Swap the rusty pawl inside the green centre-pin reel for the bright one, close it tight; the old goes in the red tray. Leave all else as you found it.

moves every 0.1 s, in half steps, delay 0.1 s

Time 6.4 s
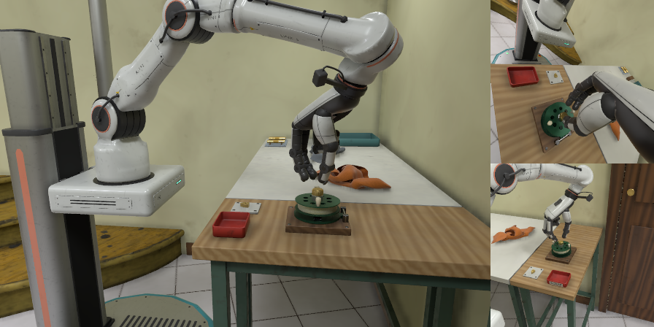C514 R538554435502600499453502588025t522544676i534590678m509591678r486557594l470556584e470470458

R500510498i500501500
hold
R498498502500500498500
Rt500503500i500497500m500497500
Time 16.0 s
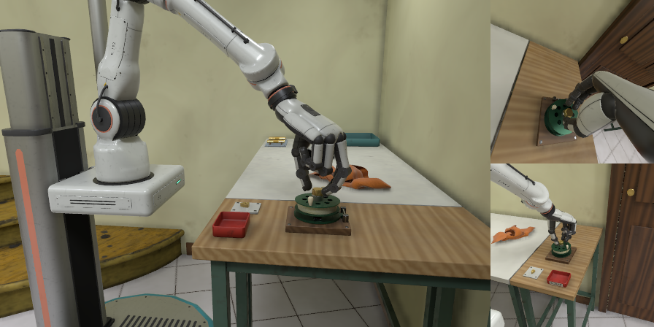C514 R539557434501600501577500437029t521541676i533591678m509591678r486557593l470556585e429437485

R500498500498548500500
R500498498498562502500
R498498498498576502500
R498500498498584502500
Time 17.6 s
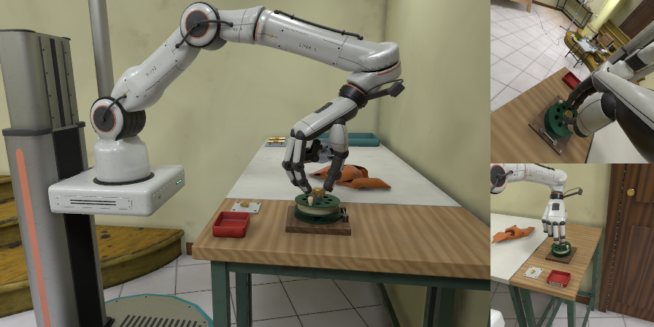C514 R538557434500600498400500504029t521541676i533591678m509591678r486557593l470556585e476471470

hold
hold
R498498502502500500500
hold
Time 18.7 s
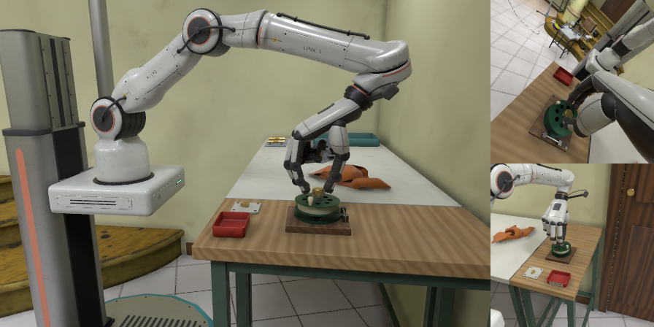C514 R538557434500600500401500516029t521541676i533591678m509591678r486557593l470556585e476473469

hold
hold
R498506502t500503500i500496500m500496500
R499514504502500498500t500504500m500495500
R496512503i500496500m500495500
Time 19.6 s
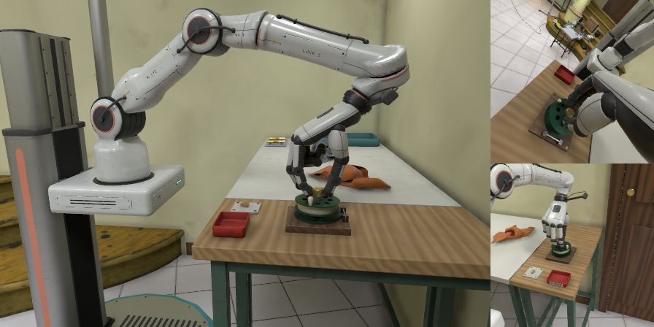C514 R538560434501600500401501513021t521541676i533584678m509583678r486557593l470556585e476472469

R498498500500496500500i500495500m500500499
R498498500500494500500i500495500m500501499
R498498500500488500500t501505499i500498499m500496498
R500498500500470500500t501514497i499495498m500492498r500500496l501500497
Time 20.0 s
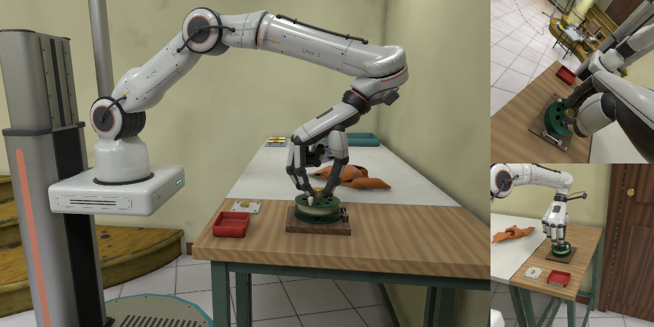C514 R538560434501600501400501508018t521541676i534580679m509582677r486557593l470556585e476471470

R500498502500448500500t502517496i498493497m500491497l501501496
R498498500498426498500t501518495i498491496m499491496r500500496
R498498500498408498500t500520494i498490496m499489495r500500496l501501496
R498498500498402500500t501522493i498489496m499488495r500500496
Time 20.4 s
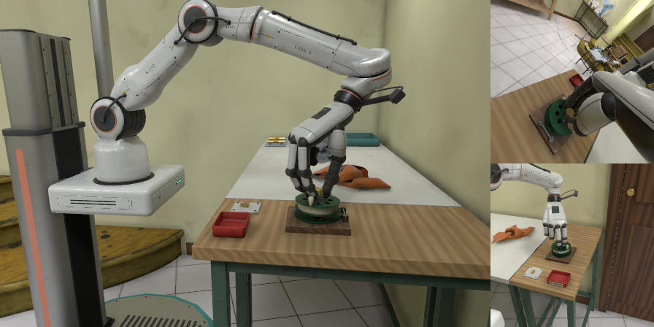C514 R538560434501600501410501456014t522544676i534580677m509580677r486557589l470557580e470462478

R498498500498398500500t501525492i497488496m499488495r500501496l501501497
R498496500498398498500r500501496l500501497
R498498500500402498500r500501496l500501497
R498498502500406498500t500525492i498488495r499501496l500501497
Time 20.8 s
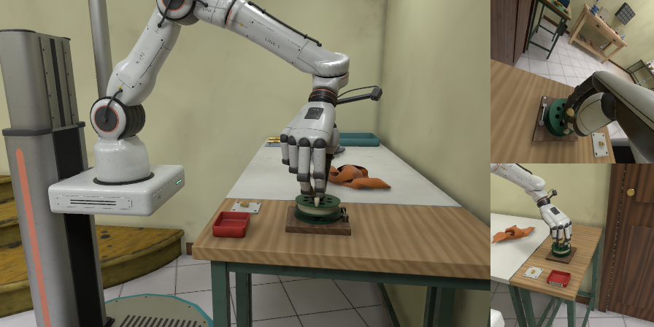C514 R539559434501600501466501406014t523545676i533580678m508579677r486558584l470558576e454448484

R496498503498406498500r499501497l500501497
R496498503498408498500
R496498503500412498500t499524492m500488494r500502498l500501498
R496498501501418496500
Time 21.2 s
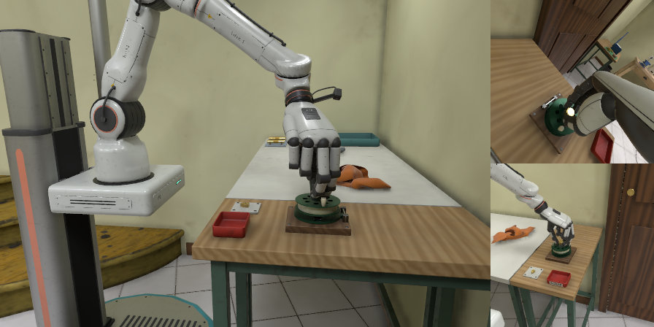C514 R539559434499600500535500407014t523545676i534580678m508579677r486559580l469559573e438440486

R496498503501428496500
R496498503500442498500
R496498501500454498500
R496498501502462498500
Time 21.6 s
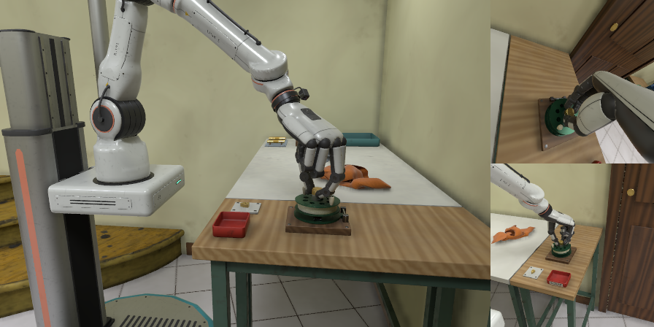C514 R540559434500600499574500433014t522545676i534580678m508580678r486560580l469560572e431438484

R496498501502470498500
R496496501502476498500
R496496499502478498500
R496498499500480498500
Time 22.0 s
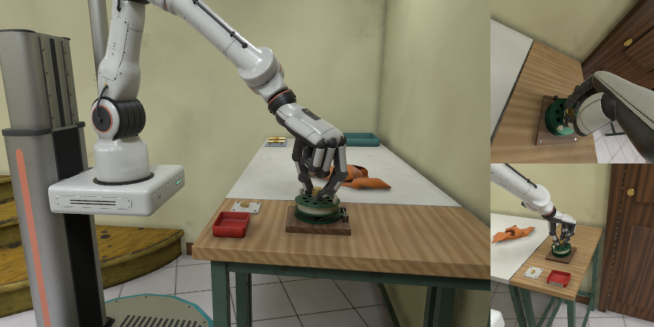C514 R540559434501600500586499450014t522545676i534580678m508580678r486560580l469560572e430438483

R496498499500482500500t499523492m500486493r499501499
R496496499502482500500
R496498501502480500500
R496498501502478500500
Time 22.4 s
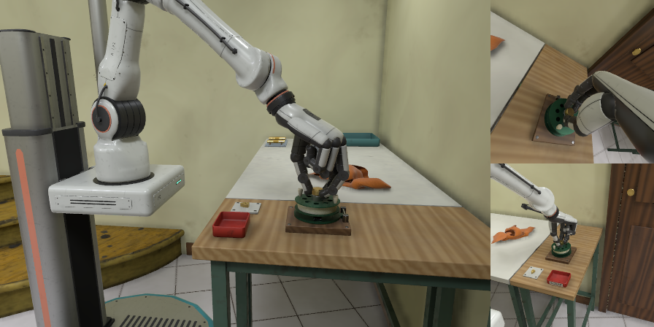C514 R540559434501600499593499463014t522545676i534581678m510581678r485561579l469560572e430438482

R496498501502478500500
R496498499502474500500
R496498499500470500500
R496498501500462500500
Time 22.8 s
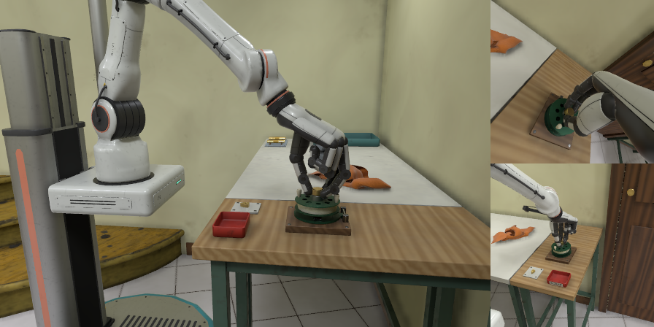C514 R540559434501600499598499482014t522545676i534581678m510581678r485561579l469560572e431439480

R496496501502454500500
R496496501504444499500
R498496498502436500500
R498496500502426500500
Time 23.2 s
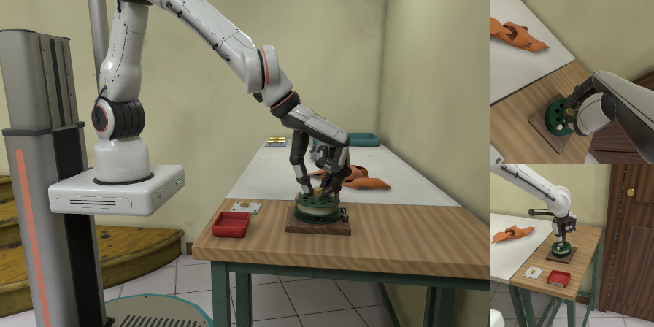C514 R540559434501600499597499524014t522545676i534580678m510581678r485561579l469560572e436441474

R498496500502416502500
R498496498502412502500i498489496m498485493
R496496501502408502500
R496496501502406502500
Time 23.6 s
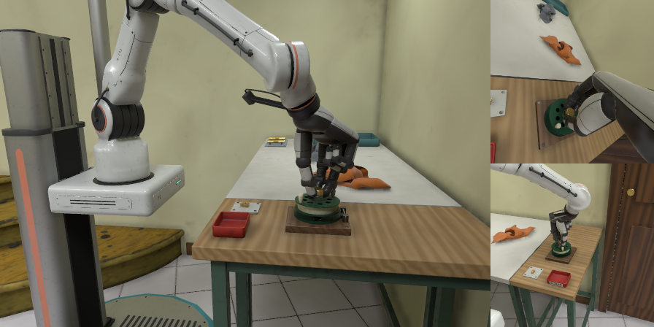C514 R539559434502600498560500580014t521545676i534580678m509580678r485561579l469560572e448450463

R498496500503408504500
R498496500503418504500
R498496500501434504500
R498496500501458504500
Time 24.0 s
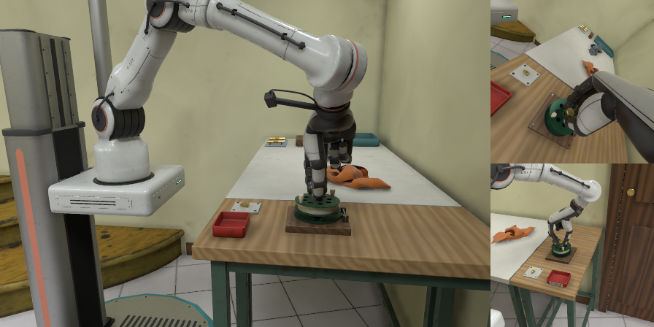C514 R539559434503600499503501600014t521545676i534580677m508580678r485561579l469560572e460461457

hold
hold
Rt499521493i498491496m499486493
R498494500500502502500t500509497i499496498m500494497
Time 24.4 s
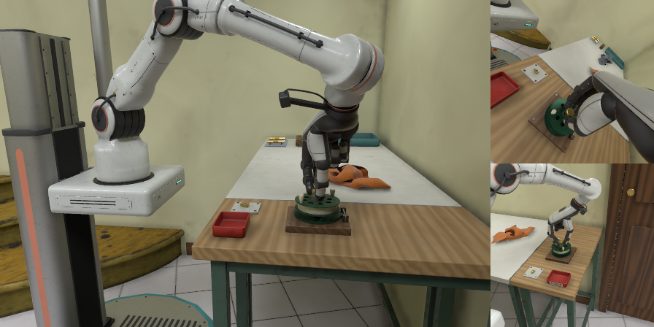C514 R539559434501600500496500600014t521545676i534580677m508580678r485561579l469560572e462464457

R498490500500508500500t500499500i500501500m500501500
R498486500500516500500
R498484500500526500500t500499500i500502500m500501500
R498490500500534500500t500499500i500502500m500501500
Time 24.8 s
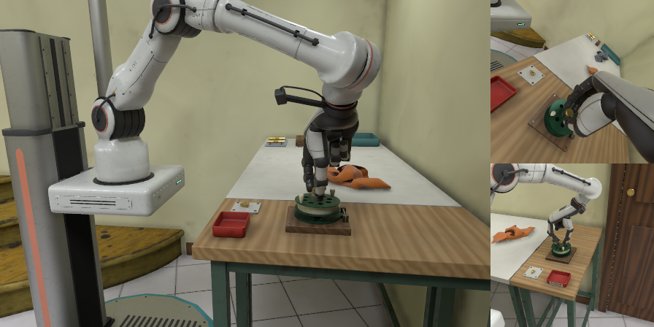C514 R539558435500600500508500600018t521543676i534582678m508583678r485561579l469560572e460461457

R498494500500544498500t500496500i500504500m500503500
R498498500500556498500i500508500m500509499r500498506l501497504
R498498500500570498500t501498500r500498505l500498504
R498498500500582498500t501501501i499505501m500505500r500497510l501497508
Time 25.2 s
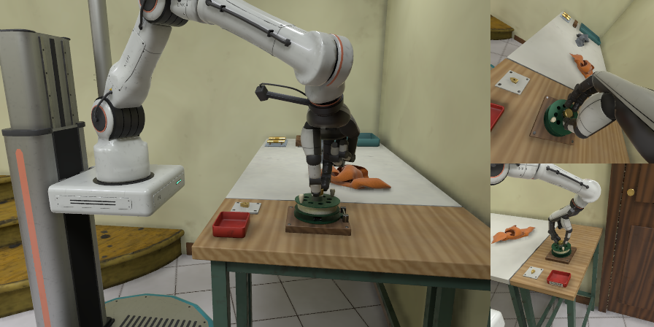C514 R539557434500600500549500587029t521539676i534589677m508590677r486559583l469557575e451453460

R496496501500588498500t501502501l501499504
R496498501498590498500r500500505l501500502
R496498501497586496500r500500503l500500502
R498498500497578496500r500500503
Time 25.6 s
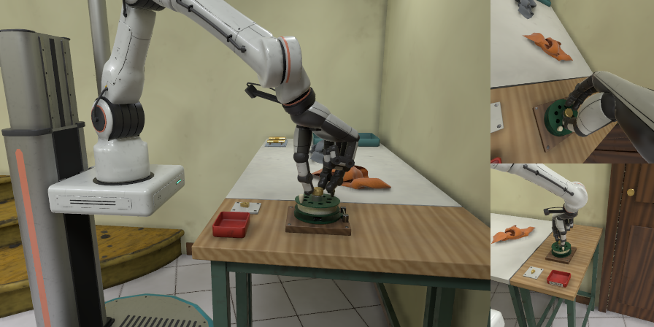C514 R539557434500600501593500538028t521541677i533591678m508591678r486558590l469557580e438443471

R496498501497568496500r500500503l500500502
R498498502496560499500r500500502l501500502
R498498502496550499500l501500502
R498498500498542498500
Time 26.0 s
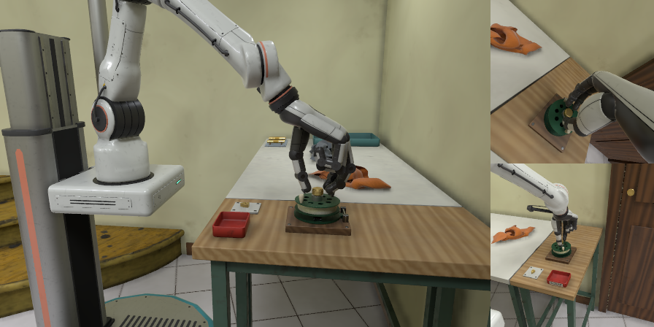C514 R539557434501600501600500492028t521541677i533591678m508591678r486557593l469556583e431439479

R496500501498536500500l501499502
R498500502498530500500
R498500502498524500500
R498498500498522500500
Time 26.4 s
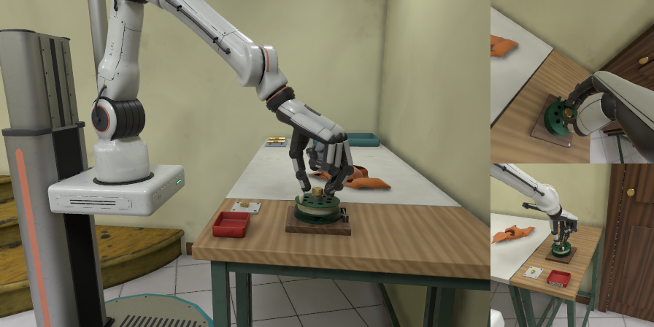C514 R539557434501600501595500468028t521541677i533591678m508591678r486557594l470555585e429438482

R498498500498520500500
R498500502498520500500
R498500502498520500500
R500498500498520500500
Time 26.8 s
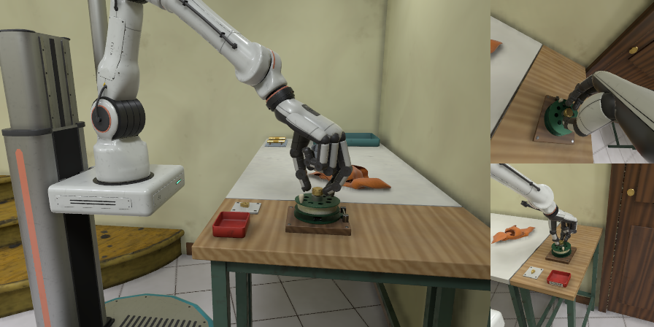C514 R539557434501600501588499453028t521541677i533591678m508591678r486557594l470555585e428437484

R500498500500520500500
R498500500500522500500
R498500500500526500500
R498498500500530500500
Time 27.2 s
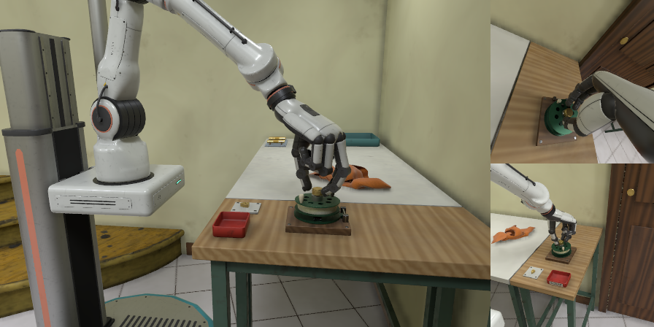C514 R539557434501600501579499438028t521541677i533591678m508591678r486557594l470555585e429437485

R498498500498540502500
R500500500498550502500
R500500498498564502500
R498500498500578502500
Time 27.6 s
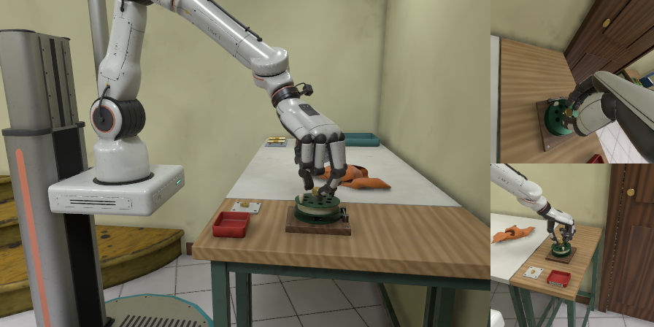C514 R539557434501600501549500413028t521541677i533591678m508591678r486557594l470555585e433438486

R498500500500584502500
R498500500498588502500
R498502500499590504500
R496502503501592504500
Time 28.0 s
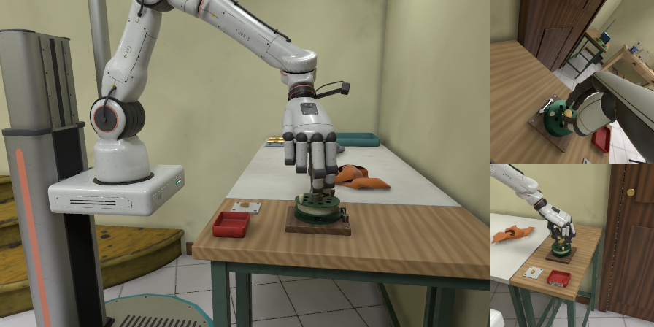C514 R539557433502600500485500401028t521541677i533591678m508591678r486557594l470555585e447444486

R496502503503594504500
R496502503503596504500
R496504503503596504500
R496504503504600501500
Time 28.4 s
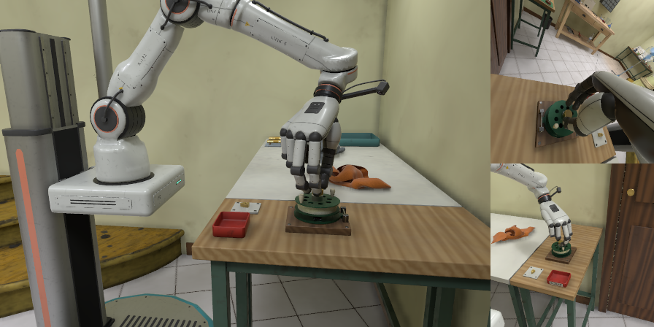C514 R539557433502600499422500437028t521541677i533591678m508591678r486557594l470555585e465456481

R496504503504598501500
R496502503504592501500
R499502504504578501500
R499502504504562499500
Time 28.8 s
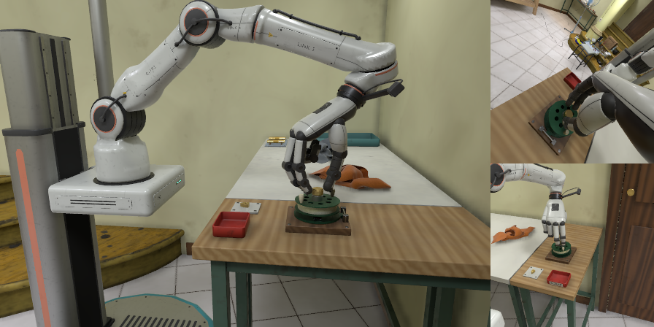C514 R538557434501600498400501501028t521541677i533591678m508591678r486557594l470555585e475469472

R499502504506534499500
hold
R498500502
hold
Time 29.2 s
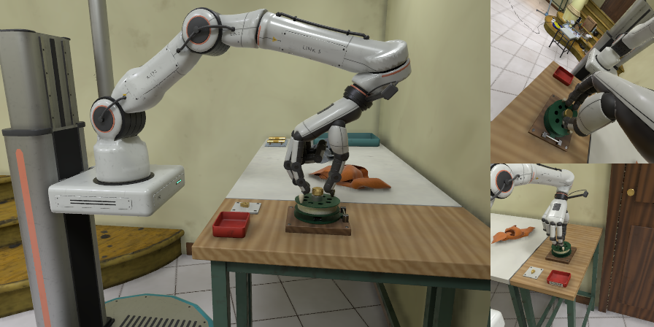C514 R538557434501600500401501516028t521541677i533591678m508591678r486557594l470555585e476472469

R498500500500500500500t500504500i500496500m500497500
R498506502t500506500i500494500m501495500
R498512502t500506500i500494500
R498510502t500500499i500493500m500495500
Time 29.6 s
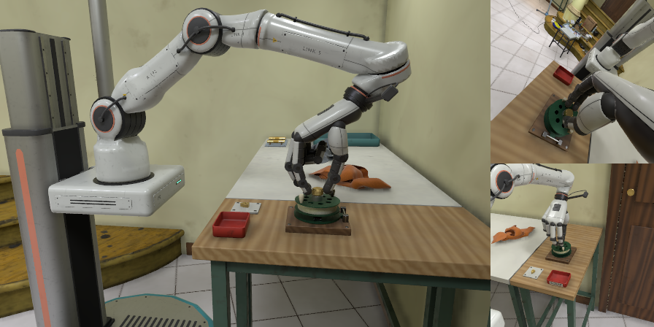C514 R538559434501600500401501516021t522543678i533585679m509587678r486557594l470555585e476472469

R496504501500498500500i500493499m500495500
R496502501500496500500i500493499m500495500
Ri500499500m500495500
R498498500500496500500m500498500
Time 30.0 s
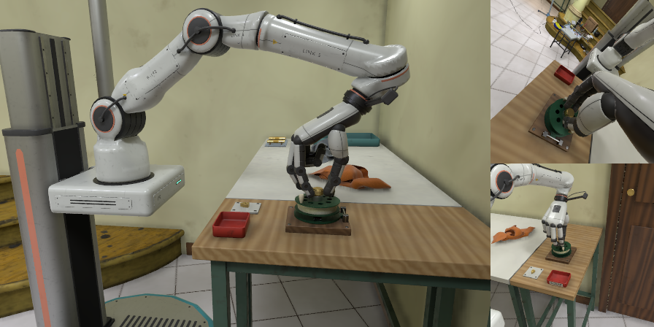C514 R538559434500600500401501514018t522542676i534580678m509582678r486557594l470555585e476472469

Rt501511498i499495498m499496498r500500499l500500499
R498500500500494500500t501519495i498490496m499493496r500500496l501500496
R498500500500488498500t501520494i498489496m499492495
R498498500500470498500t501520494m500492496r500500496l501501496
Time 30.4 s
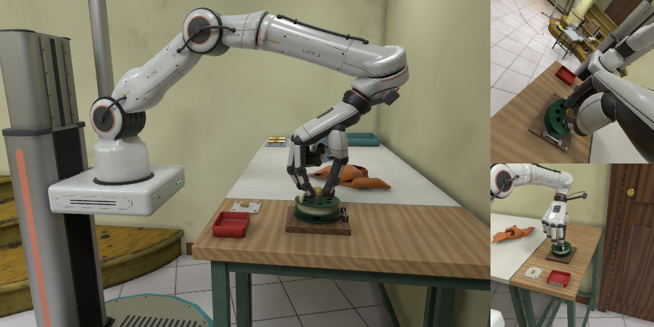C514 R538560434501600500400501508015t522544676i534579678m508580677r486557590l470555581e476471470

R498498500500448500500r500500496l501501496
R498498500500426500500t501520494i498489496r500500496
R498498500500408500500t501523493i497488496m499490496r500501496l500501497
R498498500498400500500t502526492i497487495m499489495r500501496l500501497
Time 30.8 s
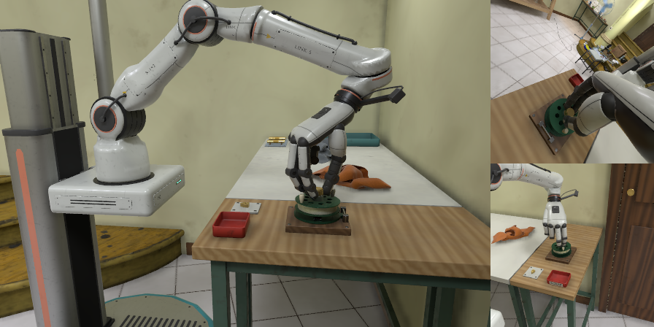C514 R538560434501600501410501456014t522544676i534579678m509580677r486557586l470557577e470462477

R498498500498400500500t502527491i496486495m499488495r500501496l500501497
R496498503498400498500i497486495m500489495r500501496l500501497
R496498501498402498500
R496498501498402498500r499502498l500501498
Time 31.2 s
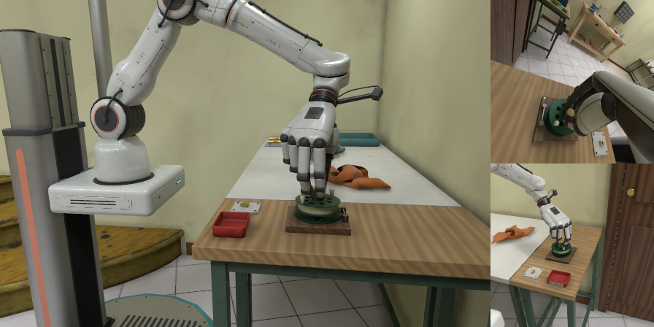C514 R539559434501600501466501406014t523544676i534579678m509580677r486558581l469558574e454448484

R498498500500406498500
R496498501500410498500
R496498503500410498500t500527491r500502499l500501499
R496498503500420498500
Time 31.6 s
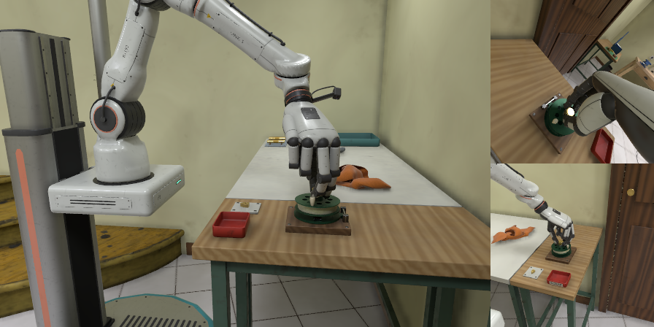C514 R539559434500600500536500407013t523545676i535579678m509580678r486560580l469559572e438440486

R496498503500430498500
R496498501502442498500
R496498501502452498500
R496498501502462498500
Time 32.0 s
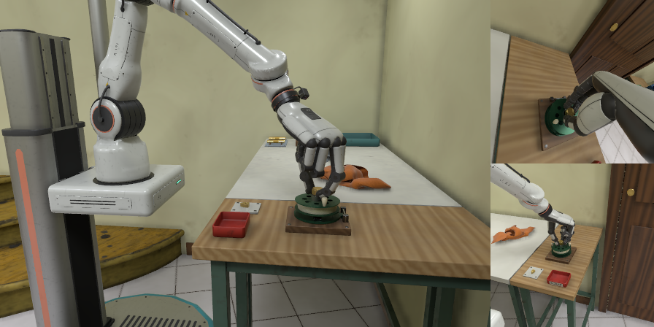C514 R540559434500600500574500433013t521546676i535579678m509581678r486561580l469560572e431438485

R496498499502470498500
R496498499500476498500t502525492i496485494m499486494
R496498499500480498500
R496498499502480500500
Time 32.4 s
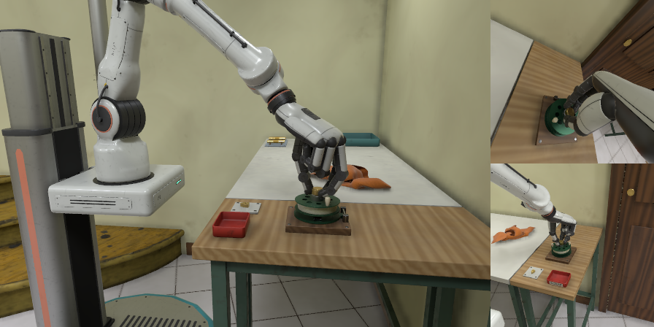C514 R540559434501600499586499449014t521545676i534580678m509581678r486561580l469560572e429438483

R496498499502480500500
R496498499500482500500
R496498499500482500500
R496498499502478500500
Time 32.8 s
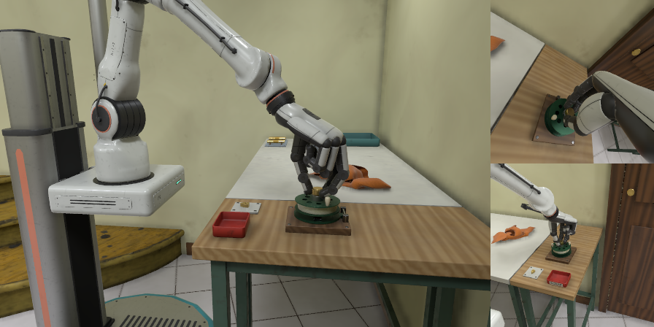C514 R540559434501600499593499462013t522546676i534580678m509581678r486561580l469560572e429438482

R496498499502476500500
R496498499500474500500
R496498499500470502500
R498498498502462502500
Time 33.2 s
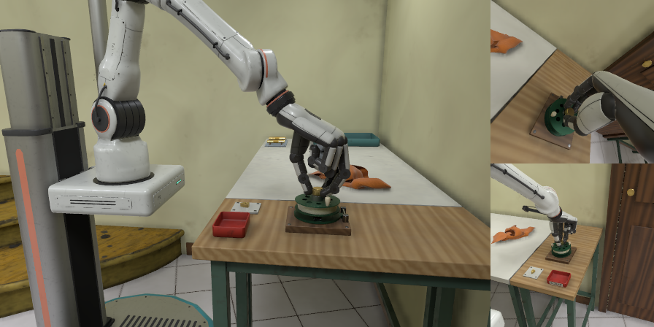C514 R539559434501600499598499483013t522546676i534580679m509581678r486561580l469560572e431438480

R498498498502454500500
R496498499502444498500
R496498499502436500500
R498498498502426500500
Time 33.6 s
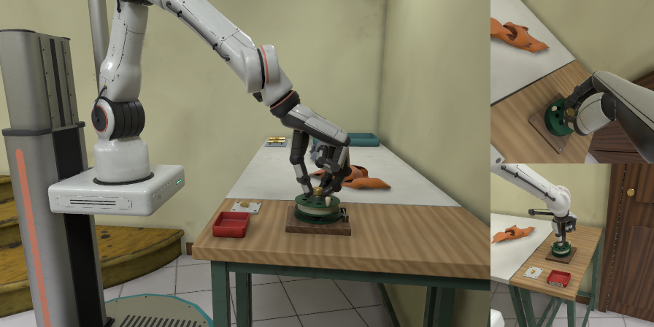C514 R539559434501600499597499524013t522546676i534580678m509581678r486561580l469560572e436441474

R498498498502416502500
R498498498502412502500
R498498500502406502500
R498498498502406502500
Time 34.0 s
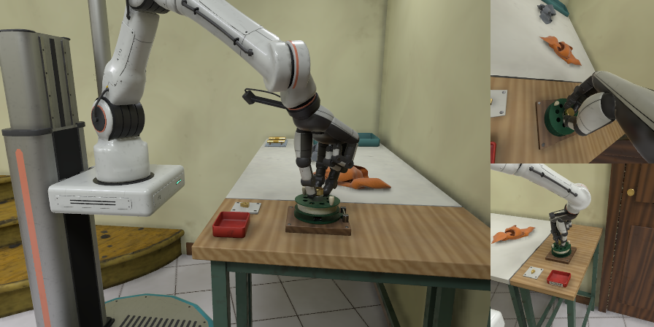C514 R539559434502600499561500580014t522545676i534579678m509581678r486561580l469560572e448450463

R498498498503408504500
R498498500501418504500
R498498500501434504500
R498498500501458504500
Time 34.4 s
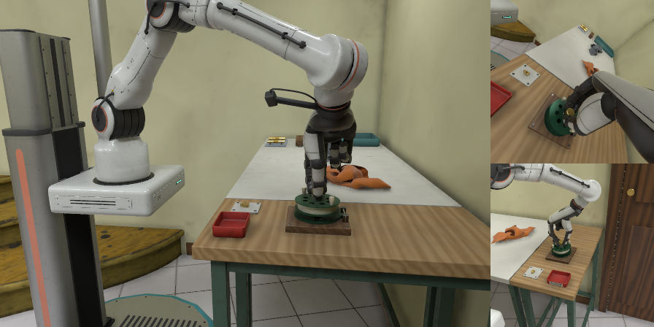C514 R539559434502600499503501600014t522545676i534579678m509581678r486561580l469560572e460462457

hold
R498498500500498502500
Rt501521494i497486495m499490495r499500499
Rt500516495i497489496m499492496
Rt500507498i499495498m500496498r500500499
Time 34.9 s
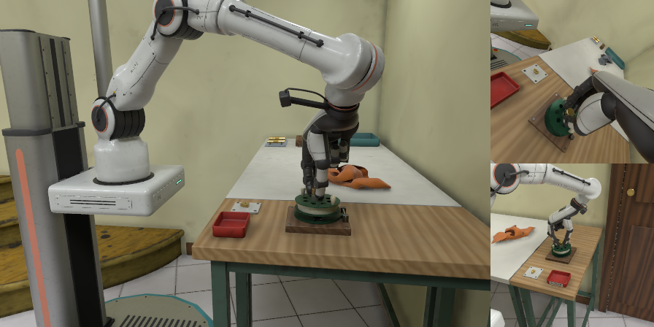C514 R539559435501600500496500600014t521545676i534579678m509581678r485561579l469560572e462464457

R498496498500502500500t501500500i500501500m501500500r501500500
R498494498500506500500t500499500i500501500m501501500
R498490500500512500500t500499500i500502500m500502500
R496488501500522500500t500498500i500502500m500502500
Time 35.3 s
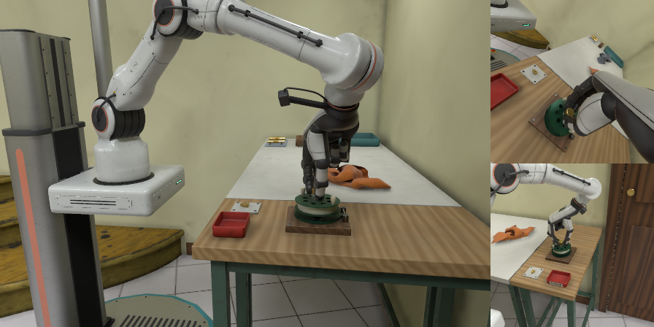C514 R539559435501600500501500600018t522543677i534582679m509583679r486561579l469560572e462463457

R496488501500532500500t500497500i500503500m500503500
R498492500500542498500t500495500i499510500m500509499r499500505l501497504
R500496500500552498500t500498500i499508500m499509499r499498505l501497508
R498498500500566498500t500501500m500505500r500497510l500498505
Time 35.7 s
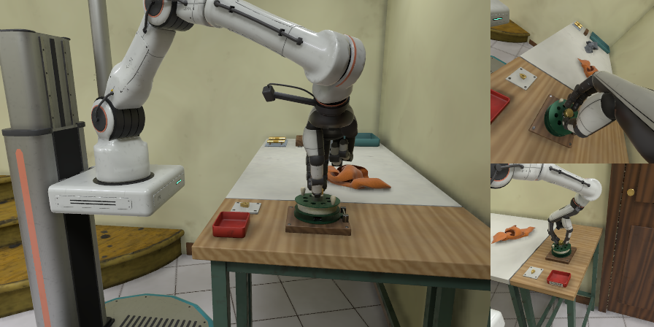C514 R539557434500600500532500595031t521538677i534590678m509591678r486560583l469557576e455456459

R498498500500580498500t500503500r500499506l501499508
R498496500499588496500r500501505l501499506
R498496500499590496500m500499500r500500503
R498496500499586496500
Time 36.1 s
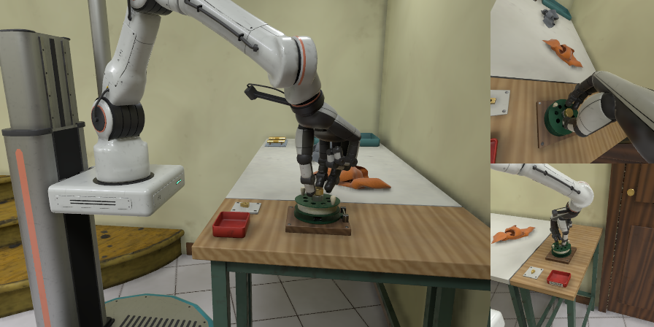C514 R539557434499600501583500556029t521541677i534591679m509592678r486559591l470556583e442446467

R498496500497580496500r500499502l500500501
R496496501498570498500r500499502
R496496503498562498500
R498498502496554499500
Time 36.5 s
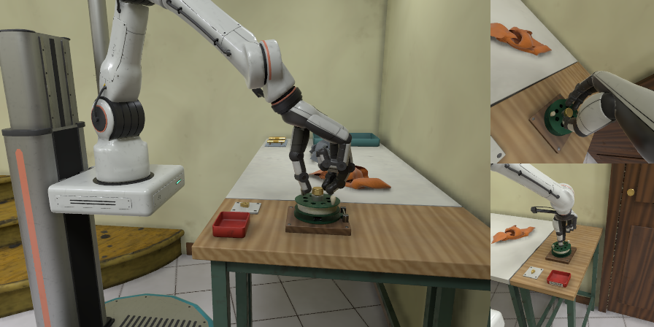C514 R539557434500600502600500504029t521541677i534591679m509592678r486557593l469556584e433440476

R498498502496546499500
R500498500498538498500
R498498500498532498500
R498498502498526500500
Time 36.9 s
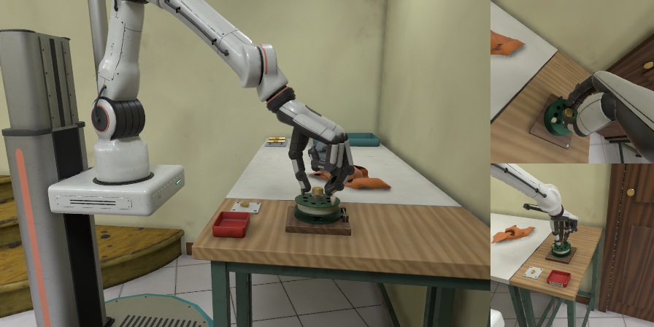C514 R539557434501600501596499473028t521541677i534591679m509591678r486557593l469556584e429438481

R500498502498522500500
R500498500498520500500
R498498500498520500500
R498498502498520500500
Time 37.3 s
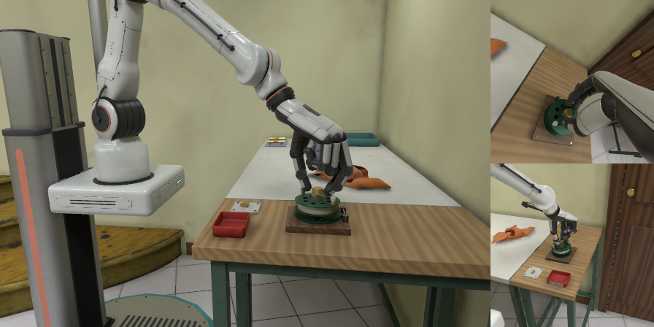C514 R539557434501600501591499458028t521541677i534591679m509591678r486557593l469556584e428437483

R498500500500520500500
R498500500500520500500
R498498500500522500500
R500498500500526500500
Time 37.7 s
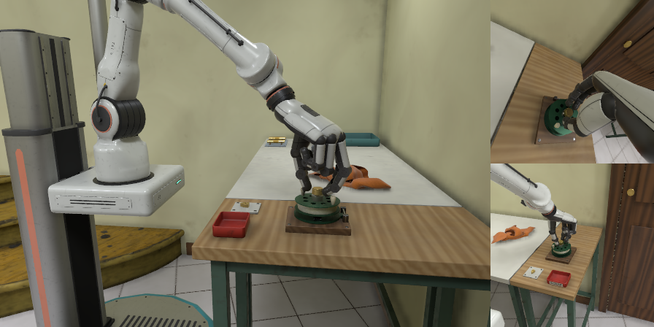C514 R539557434501600501583499444028t521541677i534591679m509591678r486557593l469556584e428437484

R500498500498528500500
R498500500498536502500
R498500500500546502500
R498500498500560500500
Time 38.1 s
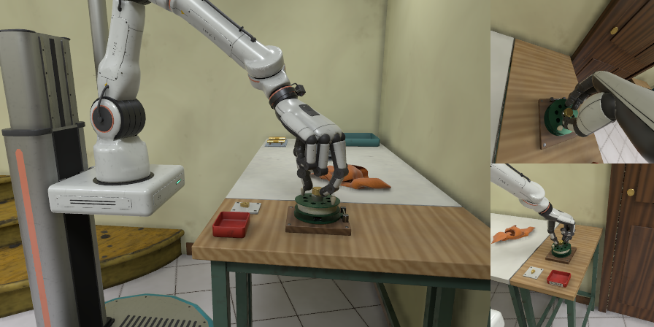C514 R539557434501600501564500423028t521541677i534591679m509591678r486557593l469556584e430438485

R498498498498574502500
R500498500498584502500
R500500500498588502500
R496502501501590504500
